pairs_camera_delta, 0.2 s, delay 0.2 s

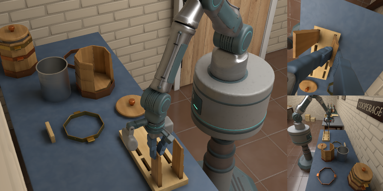R 39 209 1430, 0 77 64, -91 27 -32, 8. Base. Camera 1247, -1 -77 -63

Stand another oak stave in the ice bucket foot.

position x=-9 y=-61 z=-23 rotation rx=-0.1 ry=+0.5 rz=+0.5 grip=-8 | base forward=+0 left=+0 turn_left=+0.0
